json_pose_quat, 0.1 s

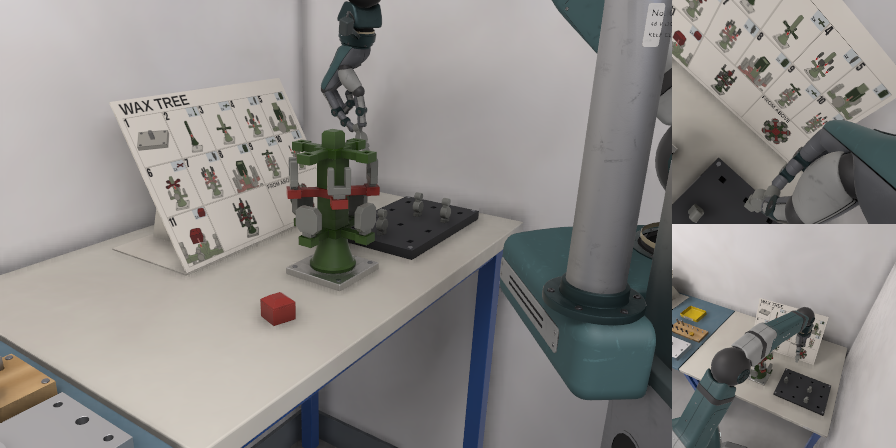R 561 348 1011, -23 -36 -90, 59 68 -42, 2, tips 15 34 124, 16 58 125, 6 44 66. Base. Camera -572 439 1220, 94 -5 -34, -5 -100 1
{"arm": {"position": [0.561, 0.348, 1.011], "rotation": [0.045, -0.335, -0.916, 0.215], "gripper": 0.002, "thumb": [0.015, 0.034, 0.124], "index": [0.016, 0.058, 0.125], "middle": [0.006, 0.044, 0.066]}, "base": [0.000, 0.000, 0.000]}

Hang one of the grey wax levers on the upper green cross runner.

{"arm": {"position": [0.508, 0.392, 1.066], "rotation": [0.025, -0.345, -0.925, 0.154], "gripper": 0.000, "thumb": [0.016, 0.038, 0.123], "index": [0.017, 0.053, 0.124], "middle": [0.006, 0.044, 0.067]}}
